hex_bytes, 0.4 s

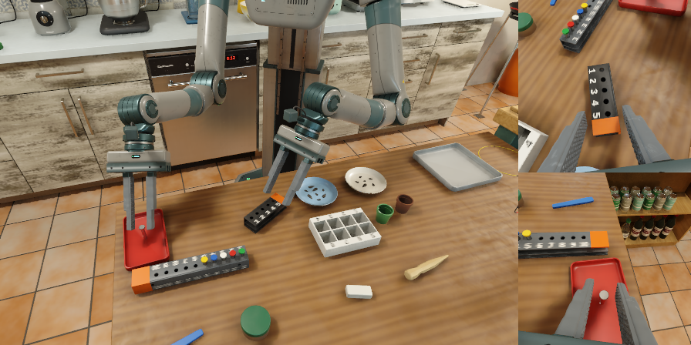R -263 550 475, 4 74 -67, -100 0 -5, 32. L 51 561 584, -39 82 -42, -73 0 68, 53. Camera 608, 0 64 77, 100 -1 0

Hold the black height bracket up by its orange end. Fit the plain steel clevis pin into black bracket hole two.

7D98058337FA8117F8C5077C7FC8E7800800800960
